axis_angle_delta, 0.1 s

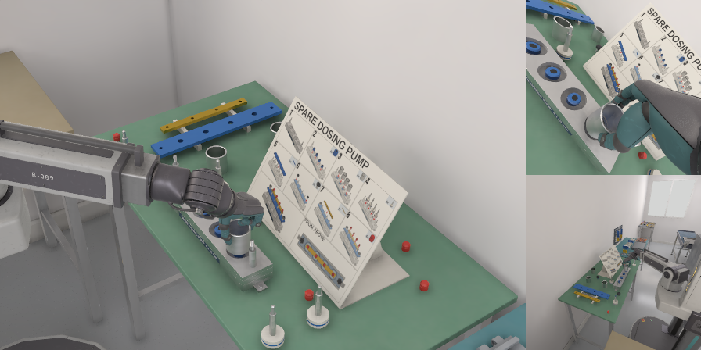R 537 -278 102, 1 1 -100, 94 35 1, 48, tips 15 13 123, 23 77 123, 7 76 123, -8 29 65, -17 31 57. Base. Camera 6 -1353 1220, 38 68 -63, 87 -49 -1

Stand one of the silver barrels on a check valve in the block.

position: 0.0 0.1 0.1; rotation: -0.91 0.42 0.00 0.5; gripper: 3.3; thumb: 0.1 2.7 -0.7; index: -0.2 -1.5 -0.2; middle: -0.1 -1.5 -0.4; ring: -0.1 0.0 -0.2; little: 0.1 0.0 0.1
